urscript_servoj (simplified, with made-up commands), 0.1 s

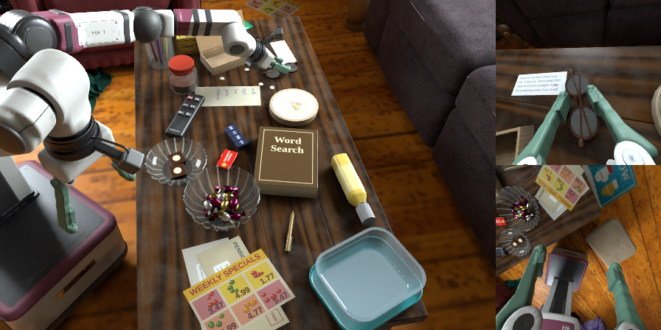R joints 116 8 3 -157 114 -161, 528 2 807, 0 0 -100, 0 -100 0, 100. L joints 12 70 32 -129 35 26, 371 776 492, 32 67 -67, 90 -43 0, 28. Torso joints 351. Camera 937 -193 1350, -37 53 -76, 81 58 0
right: servoj([2.0250, 0.1355, 0.0564, -2.7352, 1.9958, -2.8080])
right: rq_move(0)
left: servoj([0.2143, 1.2247, 0.5653, -2.2573, 0.6141, 0.4451])
left: rq_move(185)
set_torso([0.351])

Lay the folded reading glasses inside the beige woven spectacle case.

right: servoj([2.0014, 0.1331, 0.1076, -2.7341, 2.0211, -2.7944])
left: servoj([0.2545, 1.2014, 0.4906, -2.2499, 0.5774, 0.3855])
